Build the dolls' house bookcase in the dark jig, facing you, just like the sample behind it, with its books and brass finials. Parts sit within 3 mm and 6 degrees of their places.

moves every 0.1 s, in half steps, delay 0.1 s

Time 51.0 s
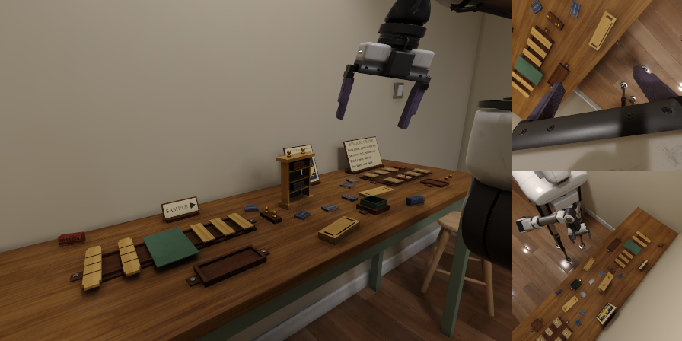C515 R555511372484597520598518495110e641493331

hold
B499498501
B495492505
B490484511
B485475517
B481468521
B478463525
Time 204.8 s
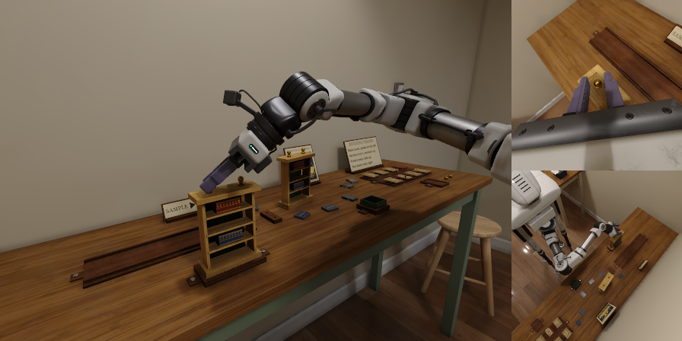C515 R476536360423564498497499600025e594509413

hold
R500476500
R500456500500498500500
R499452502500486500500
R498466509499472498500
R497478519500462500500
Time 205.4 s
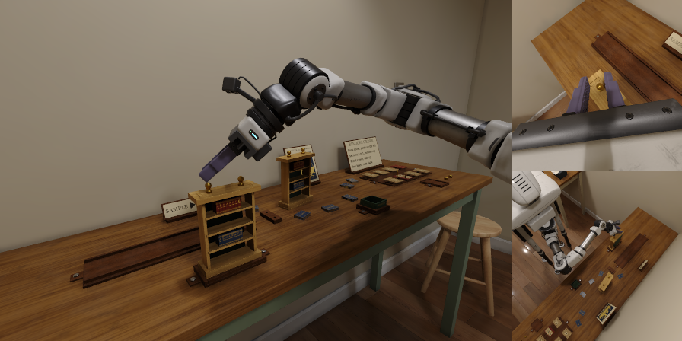C515 R476529360423564496493499600025e594507412

R497488528500458500500
R495494535500458500500
R495498536500458500500
R496500538500458500500
R498502538500458500500
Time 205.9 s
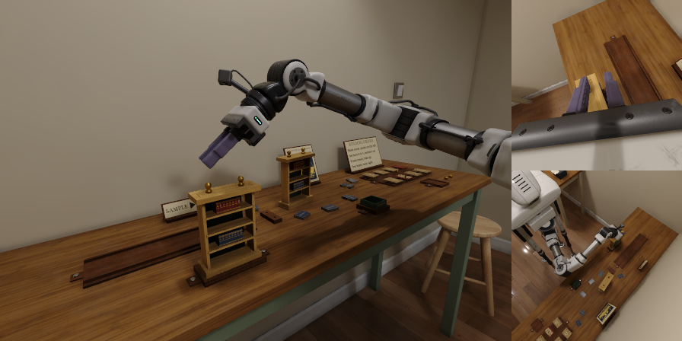C515 R475526367430565470460499592025e596519415

R497506536500458500500
R498510532500458500500
R501516527500458500500
R501522520502458499500
R504532514502458499500
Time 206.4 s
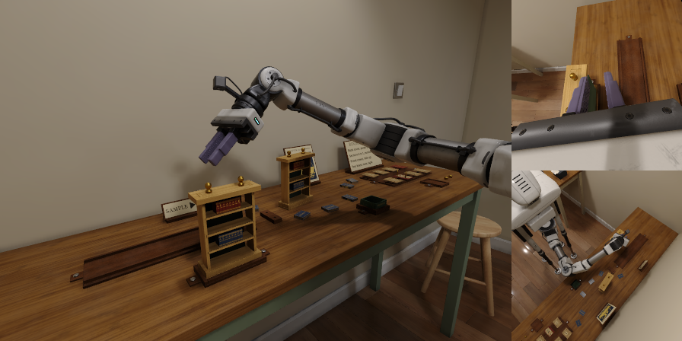C515 R475527375445564447430500571025e588529414

R504536507500458500500
R507542502500458500500
R508548498500458500500
R507554496501460498500
R507558496499464498500
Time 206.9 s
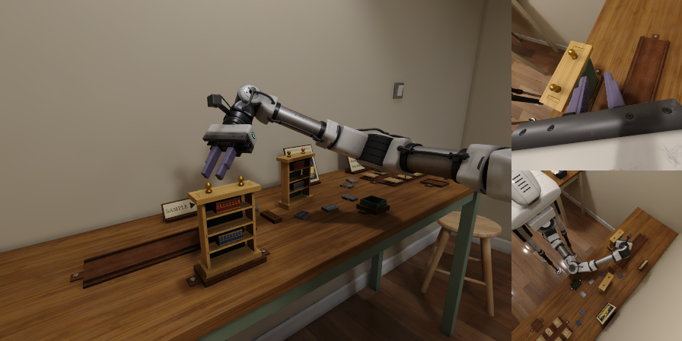C515 R476537377468565431409499542025e578535411

R506562498502474499500
R502562501502484499500
R501542502
hold
hold
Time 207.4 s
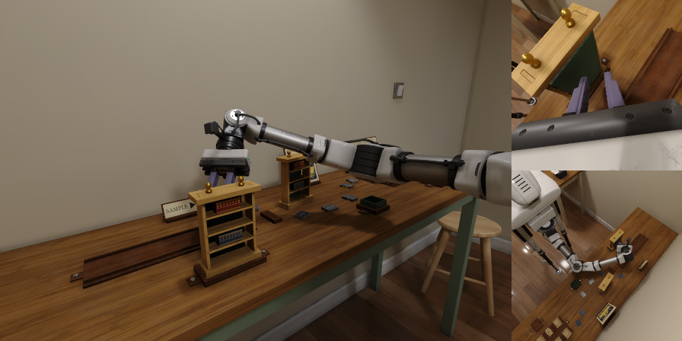C515 R477551377483565426403500522025e572540408

hold
hold
R506500490498500501500
R512498482
R513498480
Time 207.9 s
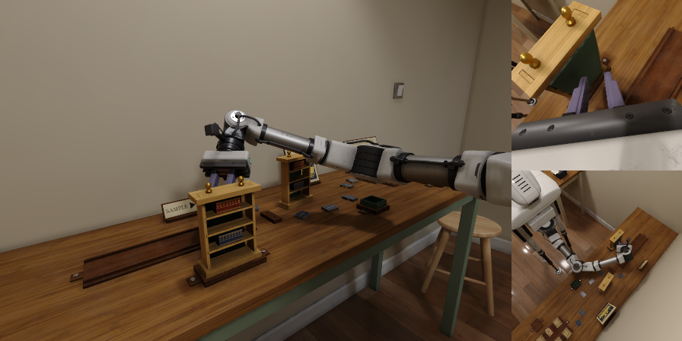C515 R478551376483565426403500522025e573541408

R510498485499500502500
R508500490
R504500493
R501500498
R499500502
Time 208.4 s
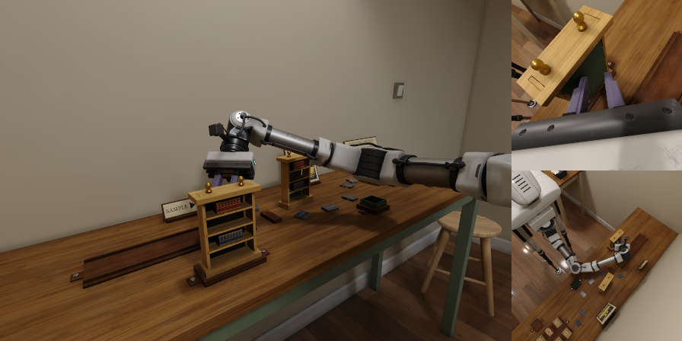C515 R480551373482564425403499523025e575543409

R496500507
R492500510
hold
hold
hold
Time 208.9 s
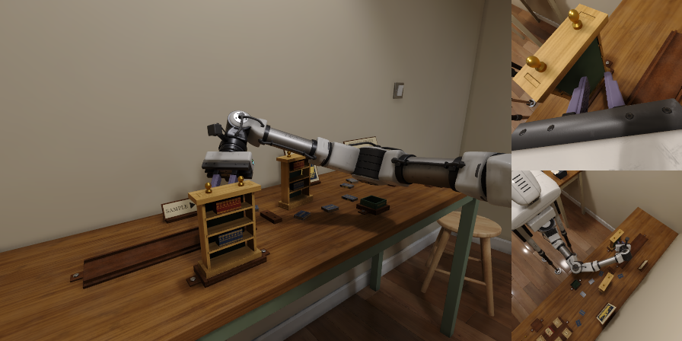C515 R479551374482564425403499522025e574542408

R496498507
R494492516500500500535
R496466530
R502440539
R506424546
R507428542
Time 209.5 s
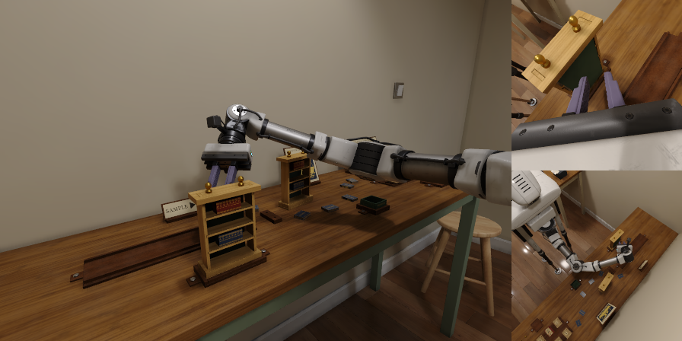C515 R478545380482564425403499522032e573537408

R505452528
hold
hold
hold
hold
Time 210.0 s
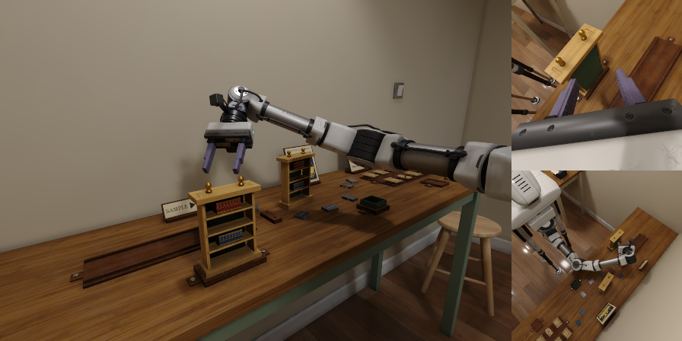C515 R479535385482564425403499522060e571531408

hold
hold
hold
hold
hold
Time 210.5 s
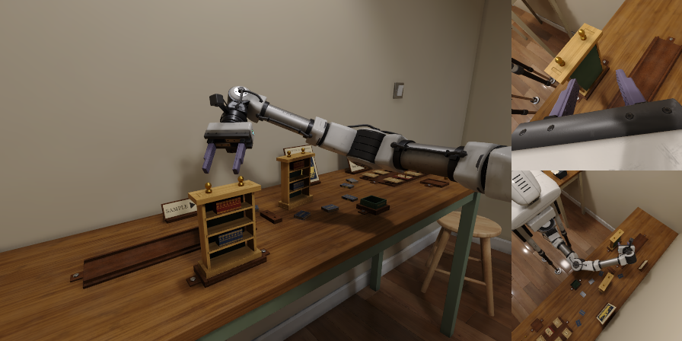C515 R479535385482564425403499522060e571531408

hold
hold
hold
hold
hold
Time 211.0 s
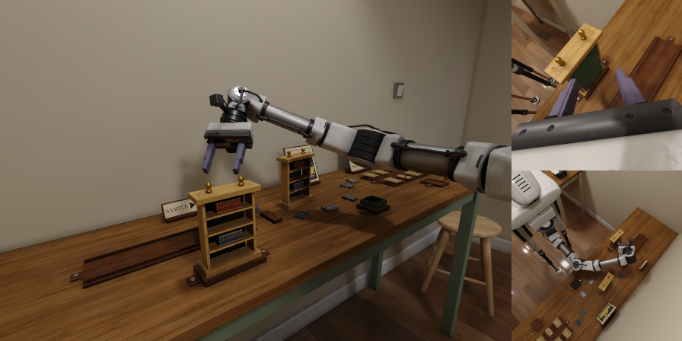C515 R479535385482564425403499522060e571531408

done
